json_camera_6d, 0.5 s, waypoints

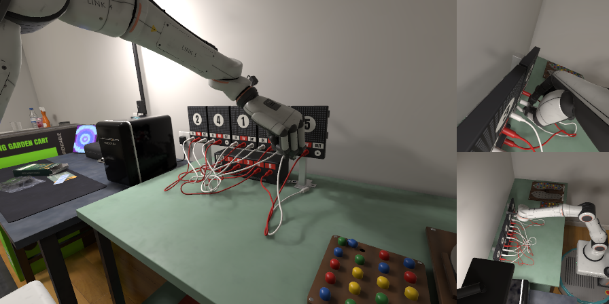R 173 11 638, 25 85 47, 80 9 -59, 0, tips 33 59 175, 31 76 177, 8 62 105, -14 57 94, -30 55 84. Base. Camera 1097, -6 -96 -28
{"arm": {"position": [0.173, 0.011, 0.638], "rotation": [0.540, -0.523, 0.660, 0.804, 0.090, -0.587], "gripper": 0.000, "thumb": [0.033, 0.059, 0.175], "index": [0.031, 0.076, 0.177], "middle": [0.008, 0.062, 0.105], "ring": [-0.014, 0.057, 0.094], "little": [-0.030, 0.055, 0.084]}, "base": [0.000, 0.000, 0.000]}

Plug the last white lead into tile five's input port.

{"arm": {"position": [0.177, 0.007, 0.642], "rotation": [0.537, -0.508, 0.674, 0.809, 0.081, -0.583], "gripper": 0.000, "thumb": [0.036, 0.065, 0.173], "index": [0.031, 0.069, 0.174], "middle": [0.008, 0.062, 0.105], "ring": [-0.014, 0.058, 0.094], "little": [-0.030, 0.055, 0.084]}, "base": [0.000, 0.000, 0.000]}
